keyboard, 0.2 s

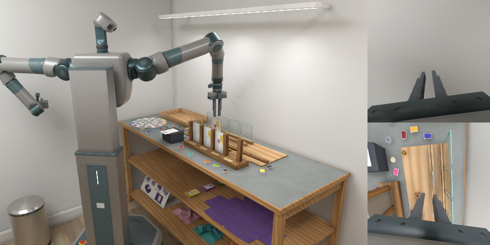R 224 595 2099, 0 100 0, 92 0 39, 26. L -1056 480 2169, -36 -4 93, 93 1 36, 22. Base. Camera 774, -1 30 96, 100 2 0

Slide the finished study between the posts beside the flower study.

R> d1 f1 w19 q7
